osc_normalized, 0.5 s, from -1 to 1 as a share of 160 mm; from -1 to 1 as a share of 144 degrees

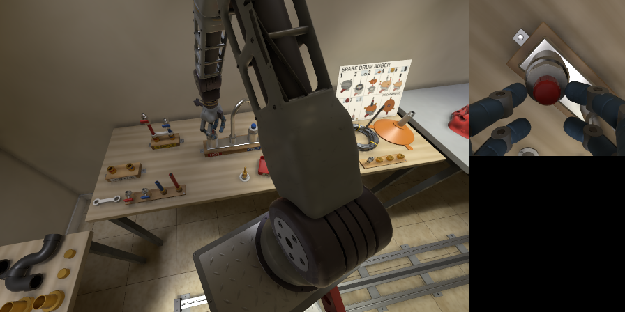R 738 -24 145, 0 0 -100, 46 -89 0, 33, tips 18 -25 146, 18 24 146, -18 23 147, -18 -24 146. Base. Head -28 54. Camera 199 156 721, 53 -27 -81, -46 -89 0

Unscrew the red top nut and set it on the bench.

[0.007, 0.101, -0.001, -0.001, 0.000, -0.383, 0.48, 0.000, 0.000, 0.000, 0.000, 0.000, 0.000, 0.000, 0.000, 0.000, 0.000, 0.000, 0.000, 0.000, 0.000, 0.000, 0.000, 0.000]
